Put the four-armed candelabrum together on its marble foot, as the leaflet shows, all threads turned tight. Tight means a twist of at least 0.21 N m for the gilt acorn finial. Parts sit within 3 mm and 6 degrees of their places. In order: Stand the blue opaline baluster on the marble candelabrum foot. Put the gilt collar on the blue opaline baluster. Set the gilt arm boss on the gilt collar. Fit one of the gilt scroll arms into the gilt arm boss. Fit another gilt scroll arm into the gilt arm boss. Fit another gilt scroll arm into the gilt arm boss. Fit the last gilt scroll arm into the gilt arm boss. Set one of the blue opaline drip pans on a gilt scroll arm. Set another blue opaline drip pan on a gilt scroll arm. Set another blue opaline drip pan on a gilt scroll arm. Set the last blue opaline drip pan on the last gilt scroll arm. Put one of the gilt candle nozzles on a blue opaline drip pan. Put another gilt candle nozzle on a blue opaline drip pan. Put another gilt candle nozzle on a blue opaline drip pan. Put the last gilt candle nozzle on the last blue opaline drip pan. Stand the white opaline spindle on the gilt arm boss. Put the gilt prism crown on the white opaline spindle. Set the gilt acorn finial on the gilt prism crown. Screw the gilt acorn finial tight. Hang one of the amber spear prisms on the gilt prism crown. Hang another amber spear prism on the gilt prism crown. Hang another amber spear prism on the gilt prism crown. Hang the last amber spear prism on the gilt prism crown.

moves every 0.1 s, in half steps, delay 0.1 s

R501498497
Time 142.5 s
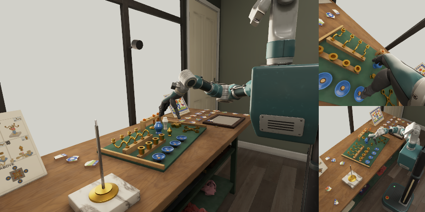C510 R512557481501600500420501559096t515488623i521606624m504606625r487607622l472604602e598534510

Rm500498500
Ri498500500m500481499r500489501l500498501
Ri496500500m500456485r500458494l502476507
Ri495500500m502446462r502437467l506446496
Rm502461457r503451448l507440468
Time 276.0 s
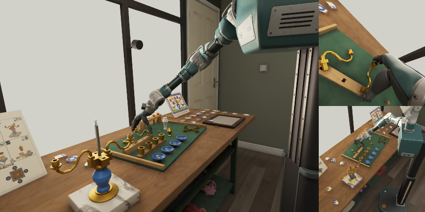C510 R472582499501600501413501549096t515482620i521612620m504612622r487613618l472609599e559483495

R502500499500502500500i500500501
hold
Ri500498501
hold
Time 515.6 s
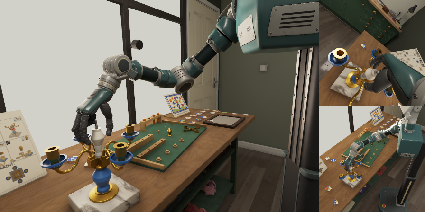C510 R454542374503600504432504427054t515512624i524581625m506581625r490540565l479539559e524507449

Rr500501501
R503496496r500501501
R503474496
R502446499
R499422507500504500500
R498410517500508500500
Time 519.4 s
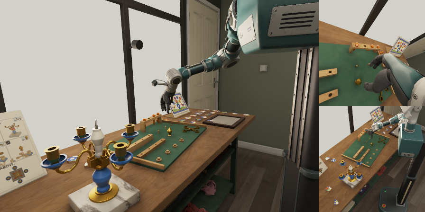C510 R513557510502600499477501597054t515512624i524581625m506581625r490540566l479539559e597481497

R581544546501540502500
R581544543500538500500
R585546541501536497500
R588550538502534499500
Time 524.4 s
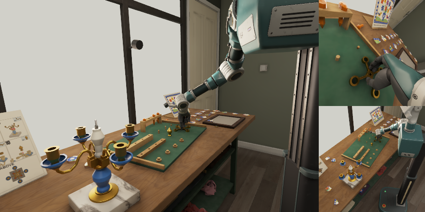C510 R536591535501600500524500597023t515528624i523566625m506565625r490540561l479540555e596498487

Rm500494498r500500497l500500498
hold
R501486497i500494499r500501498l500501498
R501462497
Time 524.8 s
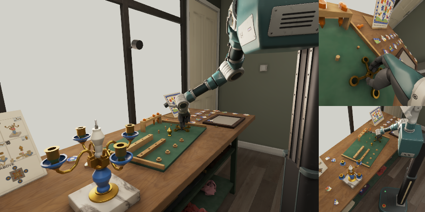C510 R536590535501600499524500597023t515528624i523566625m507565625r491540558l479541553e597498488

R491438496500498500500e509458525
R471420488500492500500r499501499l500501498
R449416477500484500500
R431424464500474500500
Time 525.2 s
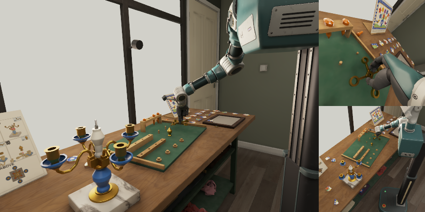C510 R530575533501600500518500598023t515528624i523566625m507565625r490542557l478542551e598489493

R425438456500468500500r500501499
R427448455500464500500
R428456452500462500500
R429458451500462500500
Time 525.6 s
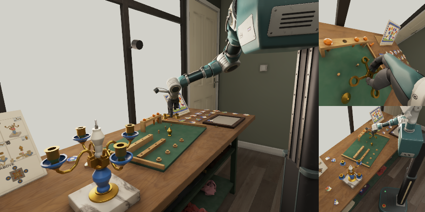C510 R513564524502600500492500600023t515528624i523566625m507565625r490542556l478542550e593487495

R432460448500462500500
R432462443500462500500
R434464440498462501500
R436464439498462501500
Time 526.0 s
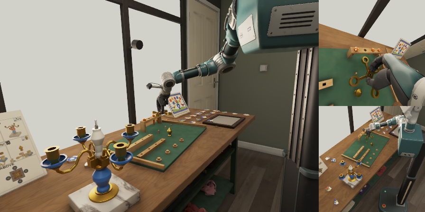C510 R498556513502600500465501594023t515528624i523566625m507565625r490542556l478542550e588489495

R438464438501462502500
R439464435501462502500
R442464433500462500500
R445464429500462500500e465504498
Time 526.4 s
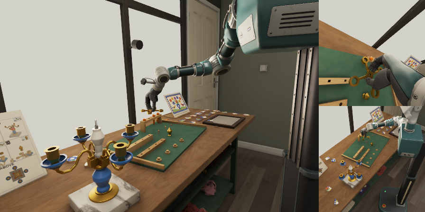C510 R484549500502600501440501580023t515528624i523566625m507565625r490542556l478542550e581492493

R449466428498462501500
R449464428498462501500
R451466424500462500500
R453466423500462500500
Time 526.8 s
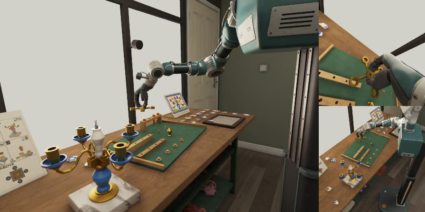C510 R473542485502600501420501559023t515528624i523566625m507565625r490542556l478542550e572494492

R458468420498462501500
R460466419498462501500
R464466418500462500500
R465468417500462500500
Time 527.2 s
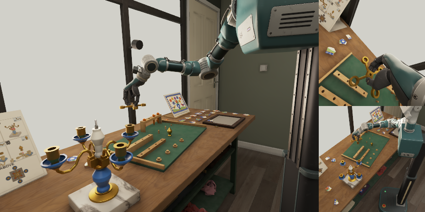C510 R463536468502600501406502534023t515528624i523566625m507565625r490542556l478542550e562496489

R467468416500462500500
R471468414498462501500
R474470412498462501500
R478472410500462500500
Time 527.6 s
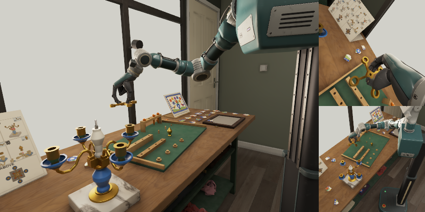C510 R456529450502600501400502506023t515528624i523566625m507565625r490543556l478542550e552497484

R479472409500462500500
R481472408498462501500
R486474408498462501500e453494475
R490476408500462500500
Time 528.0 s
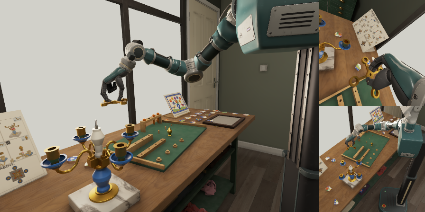C510 R451524430502600501403502477023t515528624i523566625m507565625r490543556l478542550e541497479

R494478406500462500500
R497480404500462500500
R499482403498462501500
R502484404498462501500
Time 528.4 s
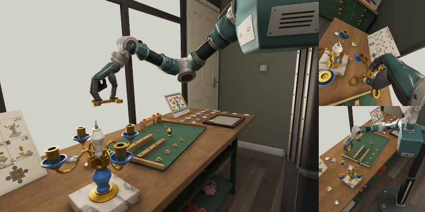C510 R449520411501600502413502451023t515528624i523566625m507565625r490543556l478542550e531496471

R505488402500462500500
R511492400500462500500
R515498395498468501500
R520508392498474501500
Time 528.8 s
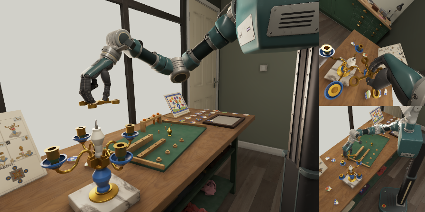C510 R451519389501600501430502429023t515528624i523566625m507565625r490543556l478542550e522496460

R521518406500482500500
R518528434
R513524464500498500500
R506512486
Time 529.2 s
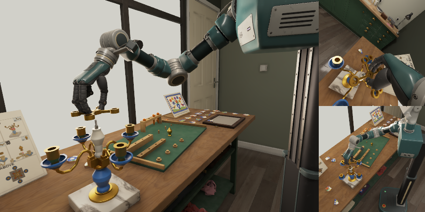C510 R454524374501600502436502423023t515528624i523566625m507565625r490543556l478542550e519499452

R503502496
hold
hold
hold
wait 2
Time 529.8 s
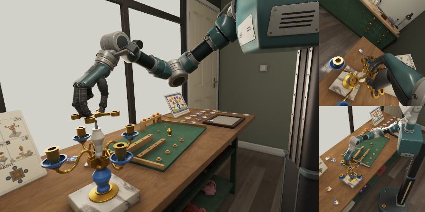C510 R454525374501600501436502423023t515528624i523566625m507565625r490543556l478542550e519500452

R503498496
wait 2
R502506495499500503500
R501512493
R502518495499498503500
R501518497
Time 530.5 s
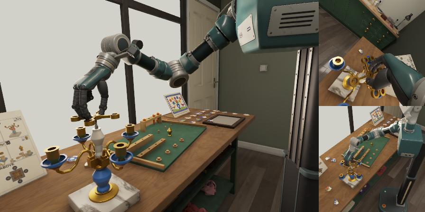C510 R454527373499600501436500423023t515528624i523566625m507565625r490543556l478542550e520501452

R502520499500500500500
R502520499
R503520496
R503518496
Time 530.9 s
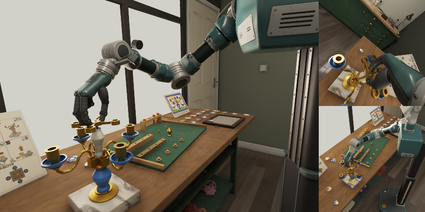C510 R454532374500600501436500423023t515528624i523566625m507565625r490543556l478542550e521503451

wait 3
R501502497t500507498i500497499m499497499
Rt500501500i500500501m500499500
Rt500499500i500501500m500501500
Rt500499500i500502500m500502500
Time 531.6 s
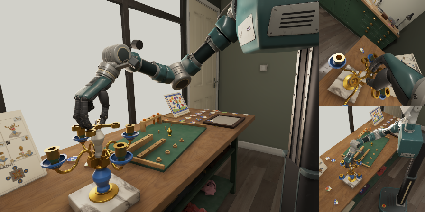C510 R454533373499600500436500423025t515526624i523567626m507565625r490543556l478542550e522503451

R504500498t500498500i500502500m500503500
Rt500498500i500503500m500503500
Rt500493500i500507500m500508500r500500503l500499503
Rt500494500r500499504
Rr500497504l501498506
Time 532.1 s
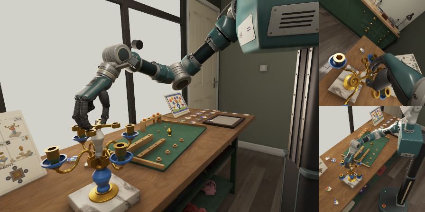C510 R454533373500600501436500423036t515521624i523572626m507572625r490542558l478541552e522503451

R501500497i501502500r500499505l500499503
Rr500499505
Rr500500504l500500502
hold
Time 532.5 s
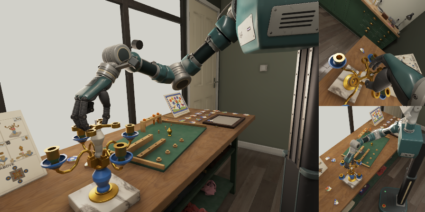C510 R454533373500600501436500423042t515519624i524575626m507575625r490540564l478540556e522503451

Rr500500501
Rr500500501l500500501
R502486499t500499500m500501500
R500460504l501500501
R497448529
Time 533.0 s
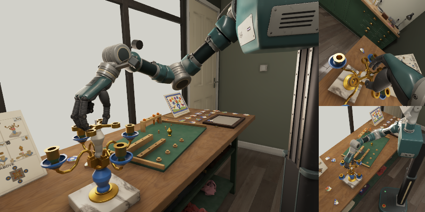C510 R454531374500600501436500423043t515518624i524576626m507576625r490540566l478540558e521502452

R495456564
R495474590500498500500l500499501
R498488603
R502500603500496500500
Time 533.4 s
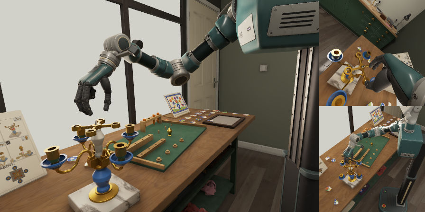C510 R452523389499600500437500422043t515518624i524576626m507576625r490540566l479539559e525498463

R506510603
R510516601502498499500
R514520601502498499500
R518520599500496500500
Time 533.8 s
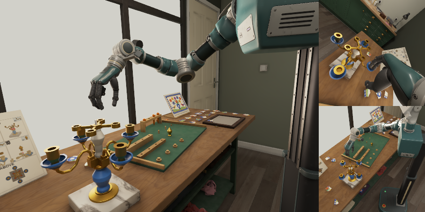C510 R454526412499600501438500421043t515518624i524576626m507576625r490540566l479539560e536496475

R522524599
R526526597502498499500
R531528594502496499500
R533530593e554482539
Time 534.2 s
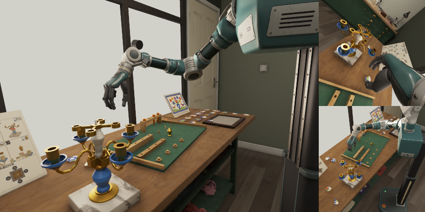C510 R459531433500600501440500420043t515518624i524576626m507576625r490540566l479539560e548494485

R538530593500498500500
R541532591500496500500
R545534589
R547534586502498499500
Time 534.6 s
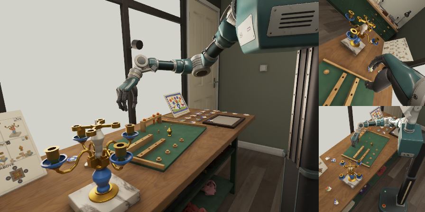C510 R468538454500600500443500418043t515518624i524576626m507576625r490540566l479539560e560490492

R549532585502498499500
R553534583500496500500
R556536581
R560536579502496499500
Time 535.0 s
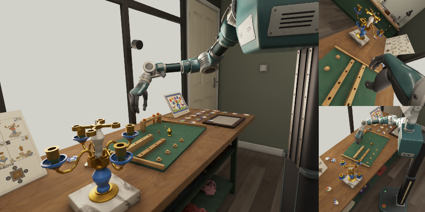C510 R479546473500600500444500417043t515518624i524576626m507576625r490540566l479539560e572487496

R562536576
R565538572499498498500
R567538571500498500500e532482510
R569540568500496500500
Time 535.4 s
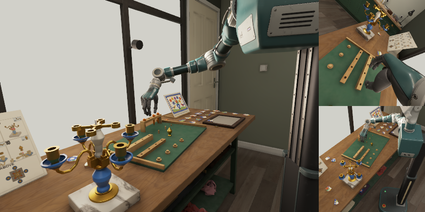C510 R493554489500600500446500416043t515518624i524576626m507576625r490540566l479539560e580483498

R572544564502496499500
R571552558
R566560549502498499500
R553562536500498500500
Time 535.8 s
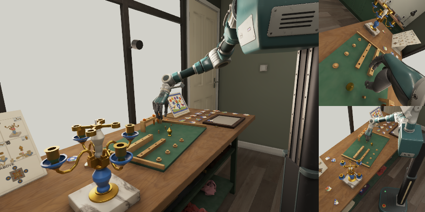C510 R508564503500600500448500415043t515518624i524576626m507576625r490540566l479539560e586482498

R533556519
R514540506
hold
R503502496
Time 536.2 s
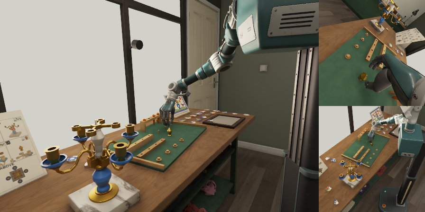C510 R514575507500600500448500414043t515518624i524576626m507576625r490540566l479539560e585488496

hold
hold
hold
hold
R499496498
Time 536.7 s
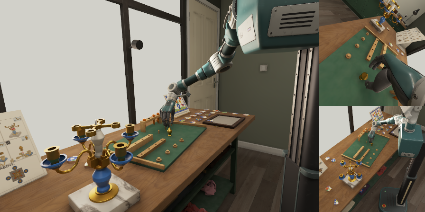C510 R514575507500600500448500414043t515518624i524576626m507576625r490540566l479539560e585487496

hold
hold
hold
R503514496
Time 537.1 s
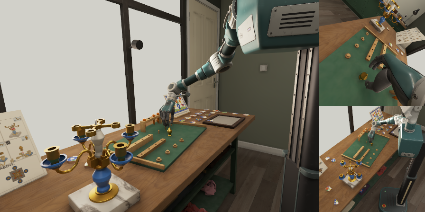C510 R513575507500600500448500414043t515518624i524576626m507576625r490540566l479539560e585487496

R504528495502500499500
R503534494
R503534496
R502532499
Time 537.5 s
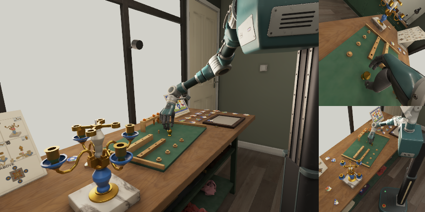C510 R514582507501600501448501414043t515518624i524576626m507576625r490540566l479539560e582492493

R501528497500498500500
R503516496
hold
hold
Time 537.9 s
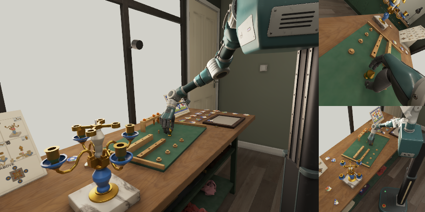C510 R514586507501600500449501414043t515518624i524576626m507576625r490540566l479539560e580495491

hold
R501498497
Rt500505500i500494500m500494500
Rt500511500i500488500m500489500
Rt500511500i500487500m500488500
Rt500510501i500494500m500495500
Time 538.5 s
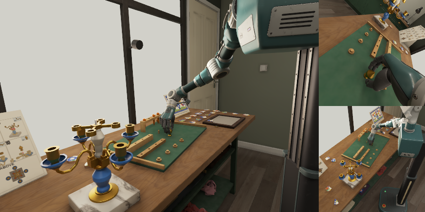C510 R514586507501600500449501414026t515526624i524566626m507567626r490540566l479539560e580495491

Rt500499500
Rt501506498i499496498m499497498r500500499l500500499
Rt502512496i498492497m499493497r500500497l501500497
Rt502517495i498491497m499492497
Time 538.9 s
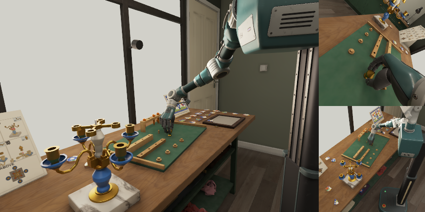C510 R514586507501600500449501414024t515526624i524564625m506565625r490540565l479539558e580495491

Rr500500497l501501497
Rt501514496i499492498m500493498r500500497
Rr500500497l500500498
Rr500500497l500500498
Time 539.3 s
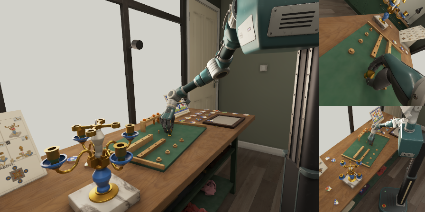C510 R514586507501600500449501414023t515527624i524564625m506565625r490540561l479540555e580495491

Rr500500497l500500498
R502486499
R501464497r500501498l500501498
R498440492e517460525
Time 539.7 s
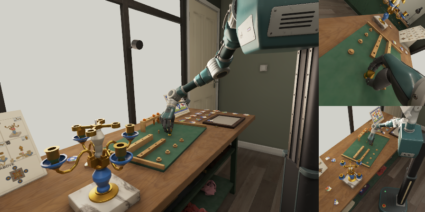C510 R513583507501600500449501414023t515527624i524564625m506565625r490540558l479540553e582493493

R491420482500496500500
R479414468500490500500t500515496i499491498r499501499l500501499
R465416451500484500500t500516496m500492497
R455426436500480500500r500501499l500501499
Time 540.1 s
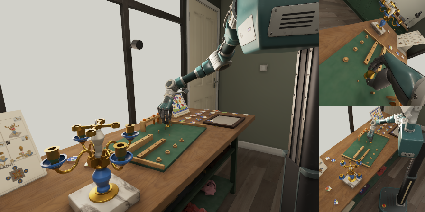C510 R509566501501600501455501411023t514527624i524563626m506565625r490541557l478541551e584483498

R450436427500478500500t502516496r500501499
R450444422500478500500
R451448420500478500500
R451452415498476501500
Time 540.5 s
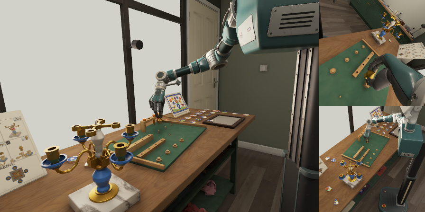C510 R497554485501600501470501404023t514527624i525563626m506565625r490542556l478542551e578484497

R452454412498476501500
R452454412500478500500e442518483
R456456412500478500500e436516482
R457458410498476501500e433518476
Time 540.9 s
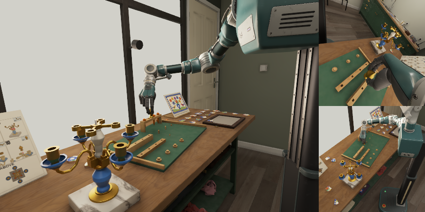C510 R486544467501600501488501401023t514527624i525563626m506565625r490542556l478542551e566488494

R459460409498476501500
R459460409500478500500
R460462406500478500500
R461462405500476500500t503517495i498491497r500501500
